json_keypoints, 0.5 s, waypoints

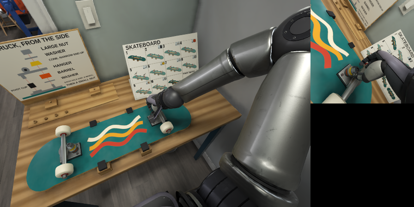R 443 -172 131, 0 1 -100, 98 20 0, 15, tips 13 20 104, 13 58 106, 5 37 63, -8 34 55. Base. Head -25 52. Camera 118 -34 637, 56 -26 -79, -42 -91 0
{"arm": {"points": [443.4, -173.7, 251.4, 426.1, -175.6, 131.4, 460.1, -168.7, 131.4], "thumb": [12.9, 20.2, 104.2], "index": [12.7, 58.4, 105.5], "middle": [5.4, 36.7, 62.5], "ring": [-8.4, 33.7, 55.1]}, "base": [0.0, 0.0, 0.000], "head": [-0.435, 0.906]}

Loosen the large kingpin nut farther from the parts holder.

{"arm": {"points": [442.1, -175.1, 251.3, 432.6, -160.5, 131.3, 452.7, -189.3, 131.3], "thumb": [12.8, 20.3, 104.2], "index": [12.6, 58.2, 105.5], "middle": [4.5, 36.8, 62.2]}}
